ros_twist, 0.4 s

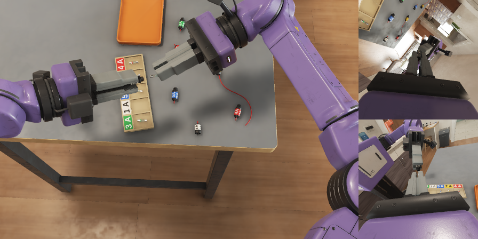R 531 -177 160, -34 92 -21, 94 31 -15, 4. L 512 -117 163, 26 -92 -28, 47 -13 87, 11. Camera 200 -170 769, 36 -4 -93, -11 -99 0

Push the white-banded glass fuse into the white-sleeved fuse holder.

right_twist: {linear: {x: 0.001, y: 0.003, z: -0.003}, angular: {x: -0.17, y: -0.06, z: 0.03}}
right_gripper: {position: 0.004}
left_twist: {linear: {x: 0.000, y: 0.000, z: 0.000}, angular: {x: 0.00, y: 0.00, z: 0.00}}
left_gripper: {position: 0.000}
